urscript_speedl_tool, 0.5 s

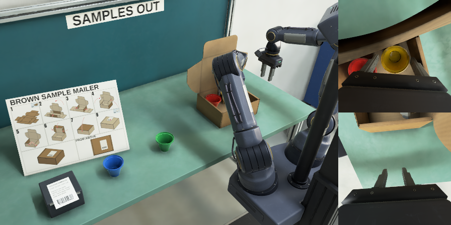R 506 781 1400, 0 100 0, -52 0 85, 40. L 315 853 1359, -3 97 25, 99 0 12, 88. Base. Camera 923, 1 59 81, 100 -2 0

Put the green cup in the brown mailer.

speedl(in_tool([-0.001, 0.000, 0.000, 0.00, 0.00, 0.00]), a=5) # right
rq_move(162) # right
speedl(in_tool([-0.063, -0.088, -0.164, 0.06, 0.01, -0.22]), a=5) # left
rq_move(5) # left
set_base([0.000, 0.000, 0.000])
